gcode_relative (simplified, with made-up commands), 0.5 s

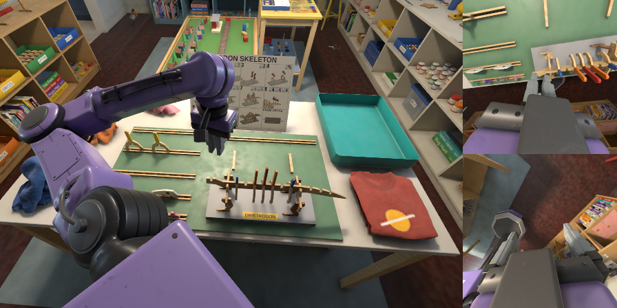R 416 -568 379, 0 0 -100, 0 -100 0, 94. L 331 364 242, 1 0 -100, 42 -91 0, 13. Base. Head 47 50. Camera 102 57 674, 43 47 -77, 74 -68 0

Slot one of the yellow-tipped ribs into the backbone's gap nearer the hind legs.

T2 G91 G1 X-16.6 Y91.8 Z6.7 A-0.3 B0.1 C-20.8 S12.7
